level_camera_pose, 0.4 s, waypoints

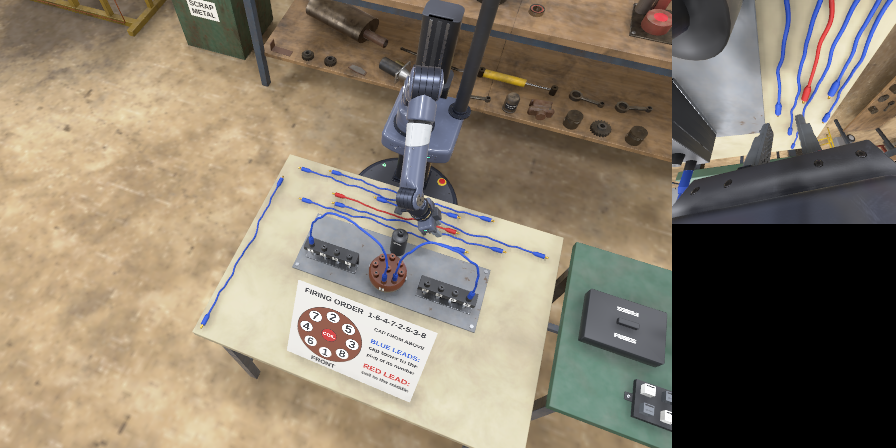R 307 1403 764, 52 86 -1, 4 -1 100, 34. Base. Camera 1529, -3 87 49, 100 3 0
R577851441552586499504499600034 B500500500

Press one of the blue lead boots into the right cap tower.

R586854439561578484526499597034
